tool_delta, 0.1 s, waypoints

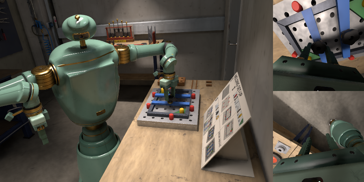R -438 502 708, 1 100 -1, -60 1 80, 50. L 136 566 1092, 0 100 0, 75 0 67, 47. Base. Camera 674, -4 42 91, 99 10 0

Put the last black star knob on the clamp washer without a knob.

R500500500499500500500 L500500500500500608492 B500500500
